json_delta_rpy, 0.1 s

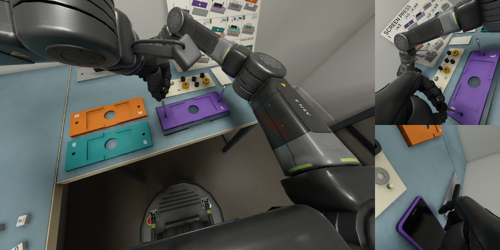R 717 19 24, 46 10 -88, -20 98 1, 60, tips 15 -4 125, 16 98 125, 6 43 74, -10 40 66, -22 39 59. L 422 -4 150, -1 0 -100, -90 44 1, 13, tips 15 -31 125, 24 -60 125, 6 -59 125, -10 -42 58, -21 -41 52. Base. Camera 180 -16 401, 47 -14 -87, -20 -98 5

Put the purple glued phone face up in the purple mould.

{"right": {"position": {"x": 2.1, "y": 0.5, "z": -3.2}, "grip": 0.59, "thumb": {"thumb_x": 0.0, "thumb_y": 2.1, "thumb_z": 0.0}, "index": {"index_x": 0.0, "index_y": -2.6, "index_z": 0.0}}, "left": {"position": {"x": 0.2, "y": 0.4, "z": -5.2}, "grip": 0.00}}
